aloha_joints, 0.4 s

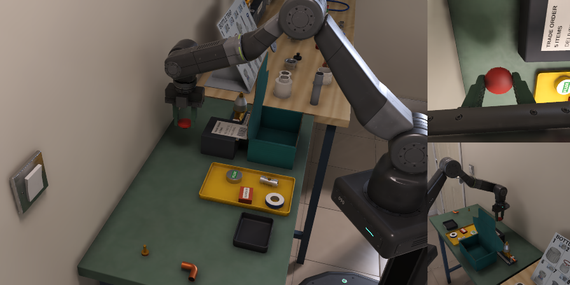R joints 38 55 58 0 67 85, 517 -446 121, -1 0 -100, -84 55 1, 42. Torso joints 524. Base. Camera 902 676 887, -32 -75 -58, -93 37 4
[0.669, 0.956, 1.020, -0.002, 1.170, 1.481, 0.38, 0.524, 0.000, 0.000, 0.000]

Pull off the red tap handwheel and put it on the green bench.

[0.574, 1.026, 1.047, -0.004, 1.068, 1.604, 0.29, 0.524, 0.000, 0.000, 0.000]
